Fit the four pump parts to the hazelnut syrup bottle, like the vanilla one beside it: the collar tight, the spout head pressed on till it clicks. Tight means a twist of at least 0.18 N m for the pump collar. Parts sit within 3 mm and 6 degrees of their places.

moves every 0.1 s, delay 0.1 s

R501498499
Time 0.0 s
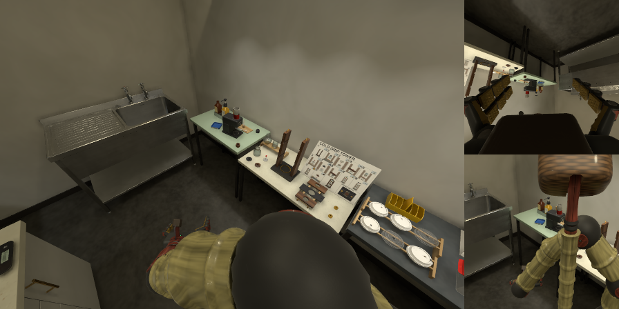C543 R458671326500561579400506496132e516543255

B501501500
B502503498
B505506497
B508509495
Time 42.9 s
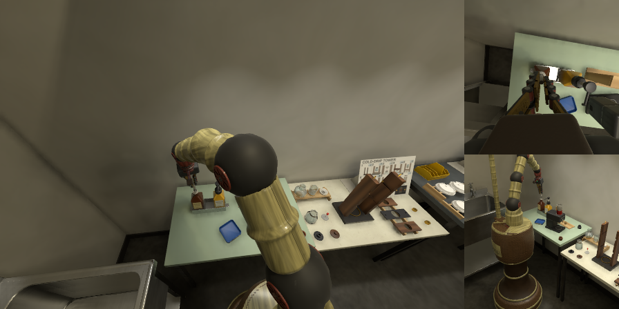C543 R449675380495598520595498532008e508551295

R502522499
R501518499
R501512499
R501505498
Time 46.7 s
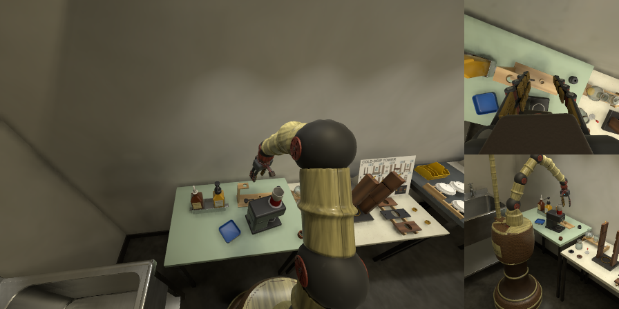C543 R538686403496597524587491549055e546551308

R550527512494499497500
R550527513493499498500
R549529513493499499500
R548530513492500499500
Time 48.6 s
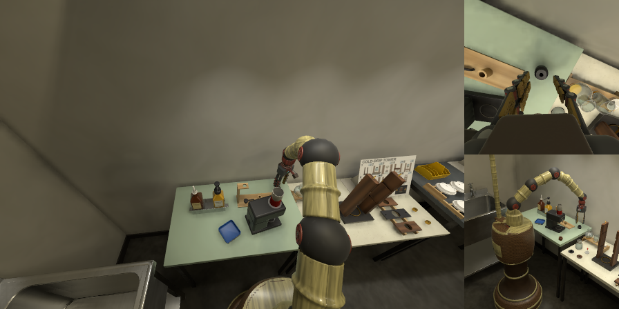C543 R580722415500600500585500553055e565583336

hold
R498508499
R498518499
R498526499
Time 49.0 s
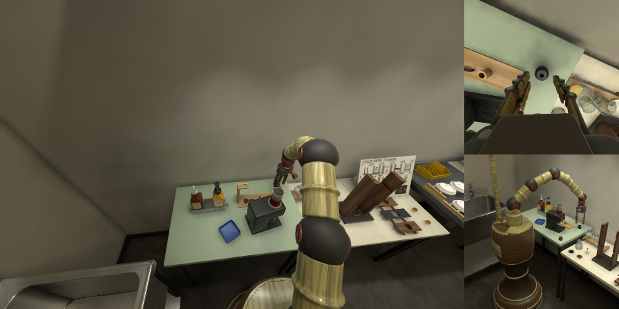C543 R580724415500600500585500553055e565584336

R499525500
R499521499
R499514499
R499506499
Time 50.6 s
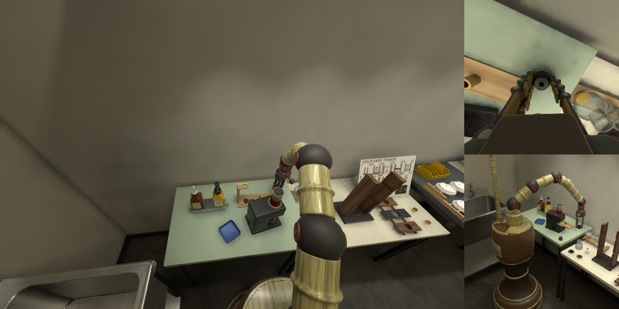C543 R579735415499600500585501553039e566592340

R499488499
R497476498501500499500
R488463496504498499500
R477458491506496500500
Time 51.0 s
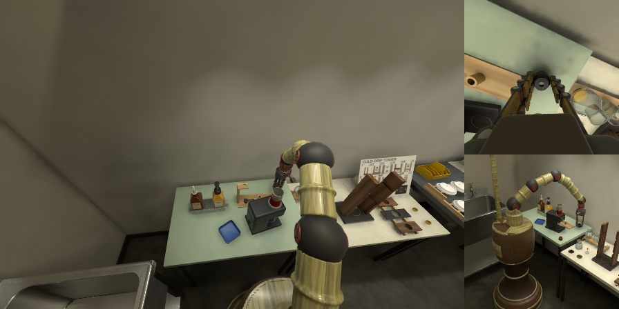C543 R579730415500600501585499553039e565589338

R467455489507494500500
R462456487508492499500
R459458487508491499500
R458459487507490499500
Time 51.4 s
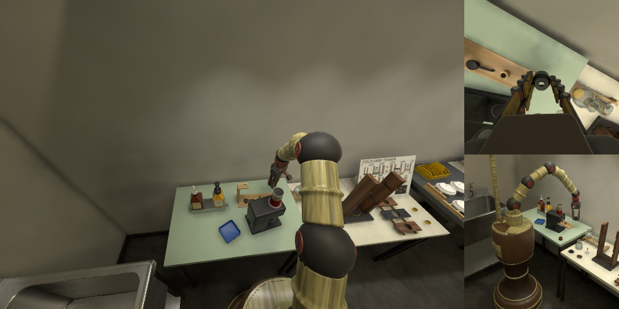C543 R568715411500599511581493559039e558572328

R457460487506489500500
R456461487506488499500
R454463487505487499500
R453465486504486499500
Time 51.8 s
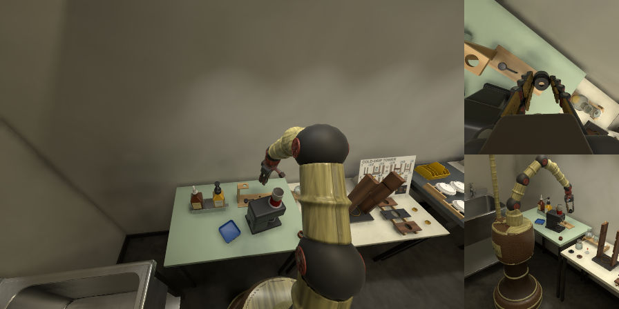C543 R548697406500597523569484571039e549558315

R452466487504485499500
R452467487503484498500
R451469486502483498500
R450471486501482498500
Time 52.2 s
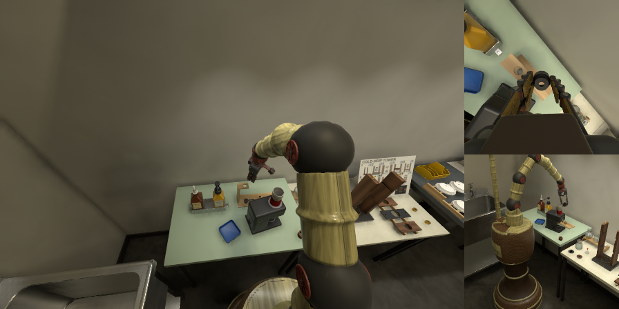C543 R529684401497596527552478583039e542549303

R449473487501481498500
R448474487501480498500
R447475487500480498500
R447477486499480497500
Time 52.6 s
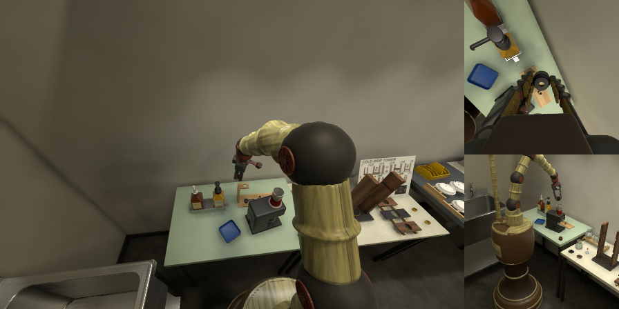C543 R508673395494596528527474593039e536544294

R446480486498480497500
R446484486498481497500
R445486486497481497500
R444490485496482496500
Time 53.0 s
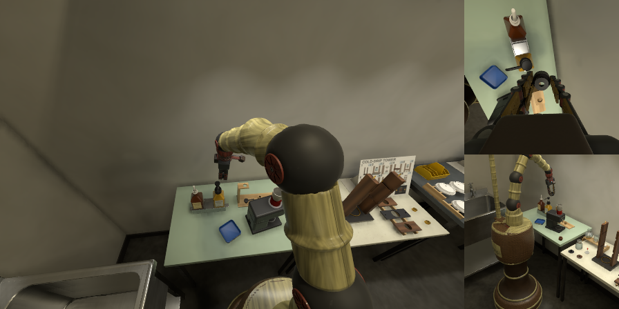C543 R486666390492597524500476597039e529543291

R443493485495483496500
R444498485494484496500
R444503485492484496500
R446508486491486495500
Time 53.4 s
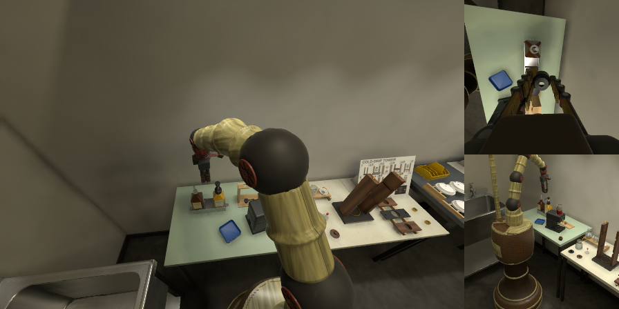C543 R465664384494598516478483596039e519546293

R452512487490489495500
R460516489491491496500
R475516492494494498500
R489513496497498500500
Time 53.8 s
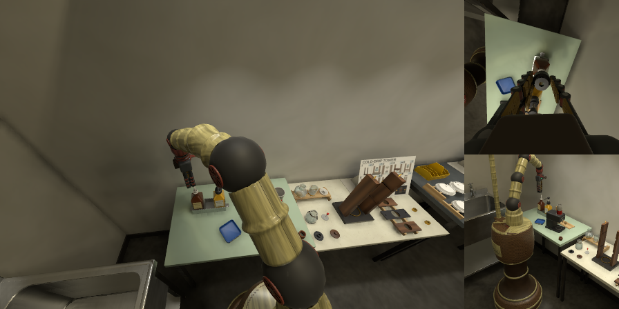C543 R444670378500600501460499592039e506556300

R499506498
R502501499500500501500
hold
hold
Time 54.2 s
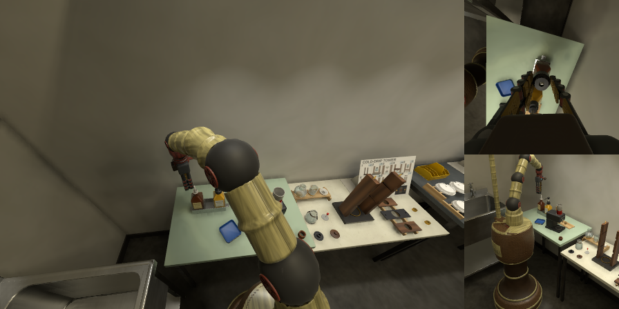C543 R442673378500600500459500591039e503559303

hold
R501498499
hold
hold
hold
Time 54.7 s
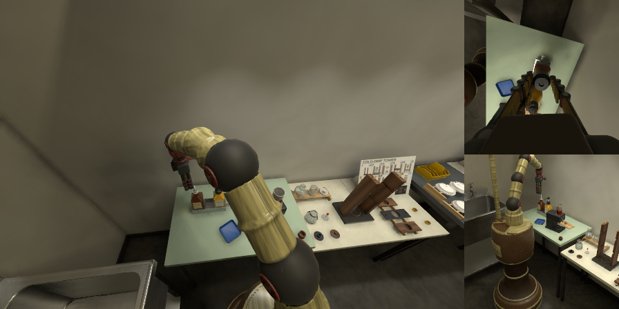C543 R442673378500600500459500591039e503559303

hold
R503498499
hold
R503498499
hold
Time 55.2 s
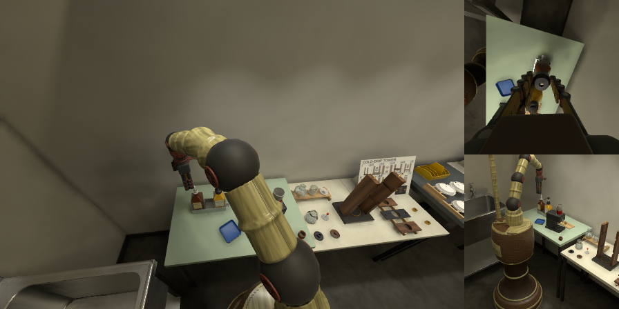C543 R443673378500600500459500591039e503559303

hold
R508500502
R515503505
R517512506
R514519505
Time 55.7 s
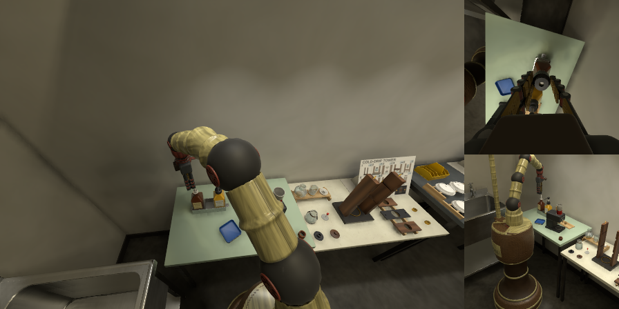C543 R446674379500600500459500591039e504559303

R508522502
R503519500
R501514498
R501511498
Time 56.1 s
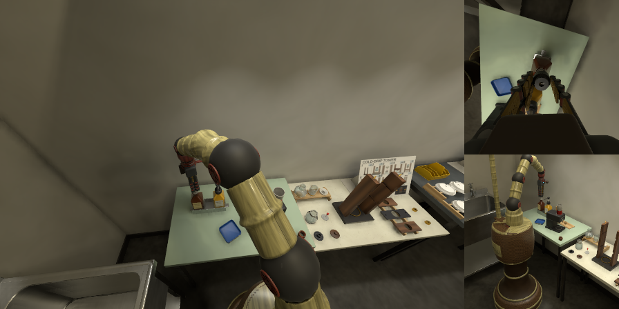C543 R449683381500600499459501591039e504562306

R501511498
R502512498
R501511498
R501508498501498500500
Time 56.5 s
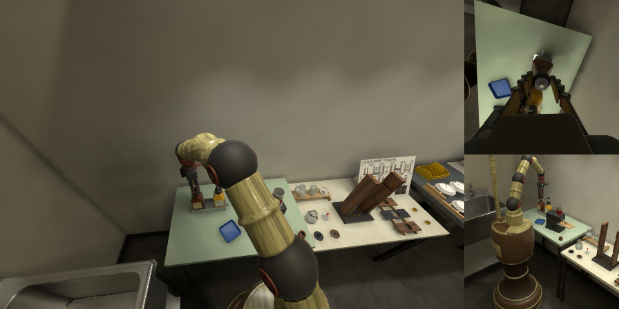C543 R449689380500600500459500591039e503564308

R500504499501486500500
R500501499500472500500
R501500499500465500500
R501500498500464500500
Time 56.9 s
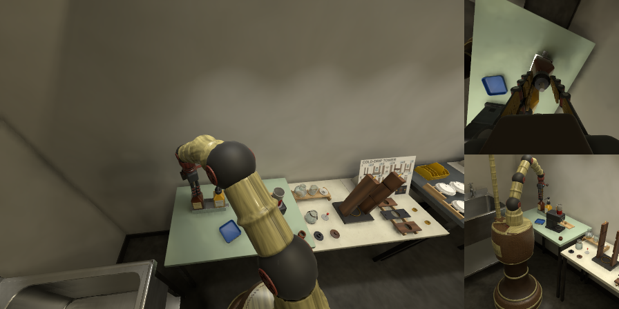C543 R449691380500600500442500582039e502565308

R502499498500464500500
R502498498500464500500
R503498499500465500500
R503499500500465500500
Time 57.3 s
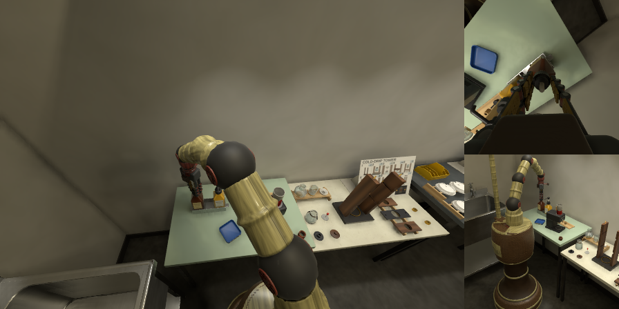C543 R449692380500600500410500543039e502565308

R502499500500464500500
R501499500500464500500
R500499499500464500500
R500499499501466500500
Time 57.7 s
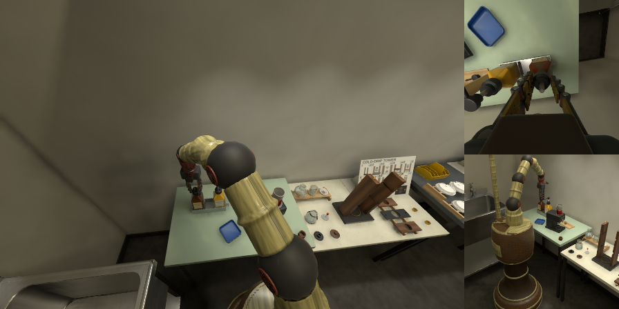C543 R449692380500600500400500494039e502565309

R501498499501478500500
R501497499
hold
hold
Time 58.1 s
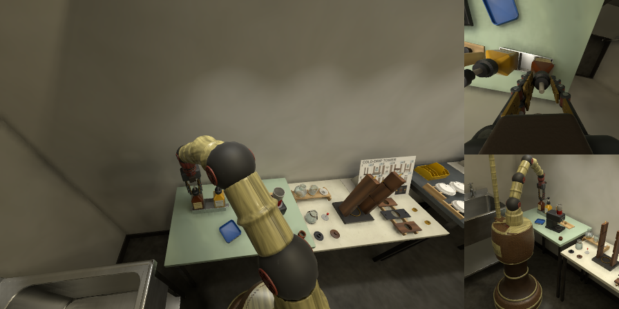C543 R449692380500600500407500463039e502565308

R501498499
R501499499500503500500
R501499499500522500500
R501499499500544500500
R501499498500556500500
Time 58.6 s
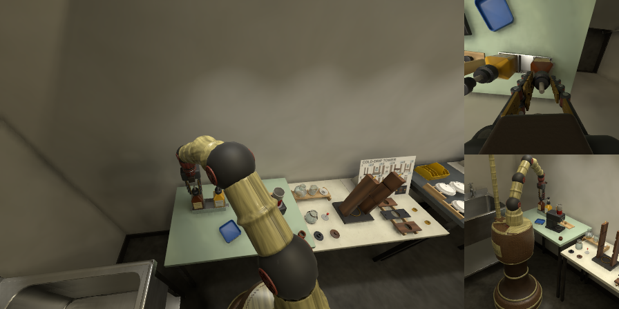C543 R449693380500600500402500482039e502566309

R501499498500558500500
R501499498500558501500
R501499499500558501500
R501500499500558501500
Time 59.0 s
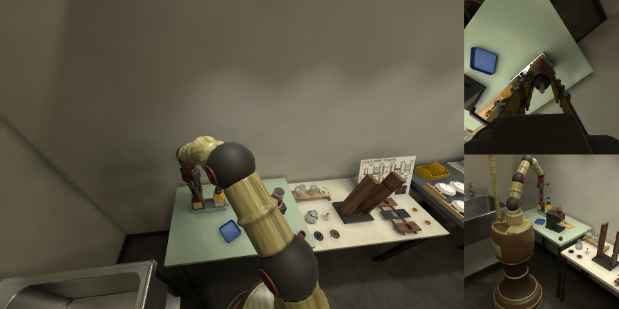C543 R449693380500600500420500559039e502566308

R501500499500558501500
R501499499500558501500
R501500499500558501500
R501500499500558501500
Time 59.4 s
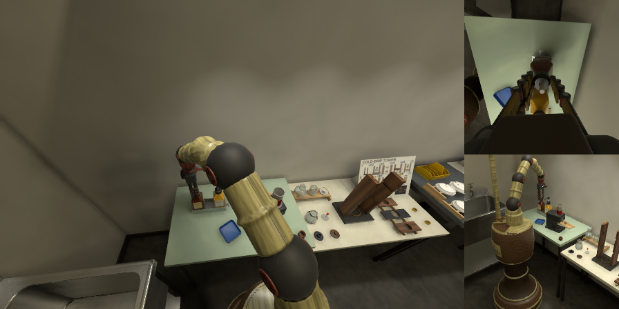C543 R449693380501600500488500599039e502566309

R501500498501558501500
R501500498501558501500
R501500499500558501500
R501500499500559501500
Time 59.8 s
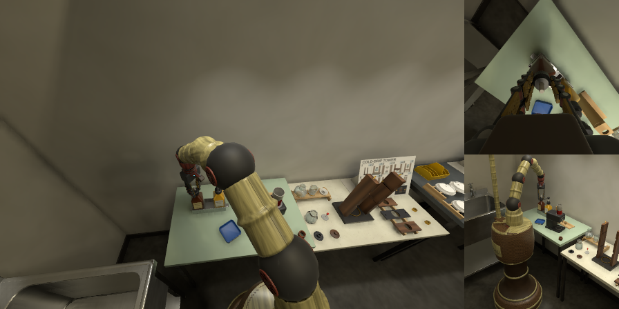C543 R449693380500600500565500576039e501566308

R501500499500559501500
R501500498501558501500
R501500498500558501500
R501500499500558501500
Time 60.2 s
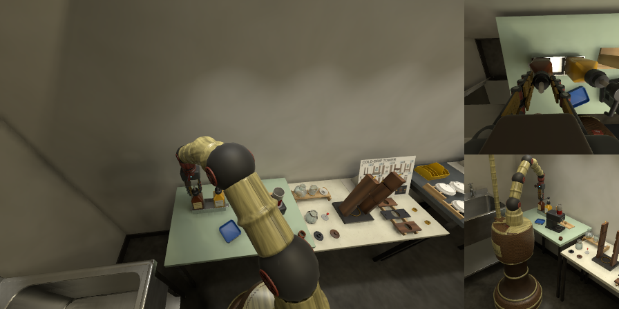C543 R449693380500600500600500504039e502566309

R501500499500558501500
R501500499500558501500
R501500499500558501500
R501500499500558501500
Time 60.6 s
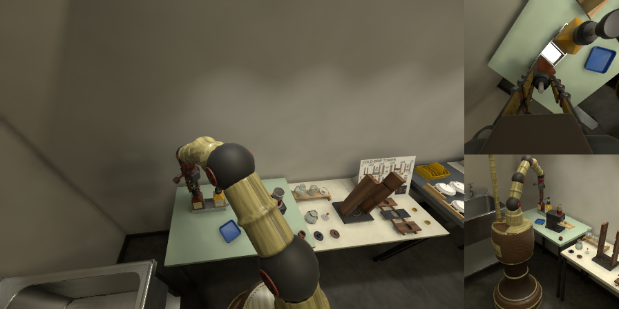C543 R449693380501600500578499437039e501566309

R501500499501558501500
R501500499501558501500
R501500499501558501500
R501500499501558501500
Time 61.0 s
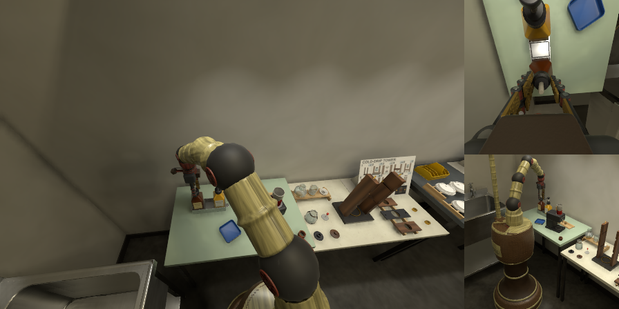C543 R449693380501600500507499400039e501567309

R501500499501554501514
R501499499501536501500
hold
hold
